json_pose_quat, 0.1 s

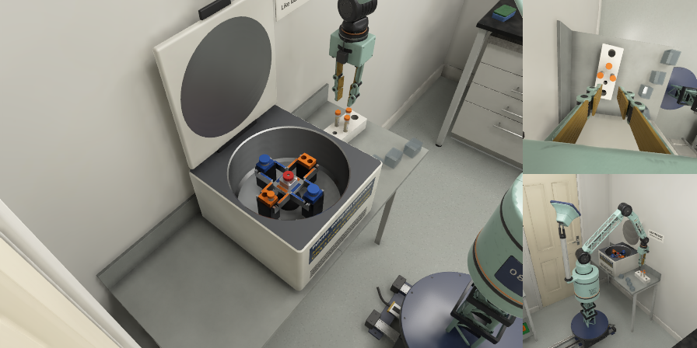R -124 -731 231, 2 0 -100, 0 100 0, 40. Base. Camera 875 -159 1167, -45 -46 -77, -66 74 -6
{"arm": {"position": [-0.124, -0.731, 0.231], "rotation": [0.009, 0.001, 1.000, 0.002], "gripper": 0.040}, "base": [0.000, 0.000, 0.000]}

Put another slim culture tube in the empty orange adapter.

{"arm": {"position": [-0.166, -0.739, 0.206], "rotation": [0.000, 0.001, 1.000, -0.002]}}
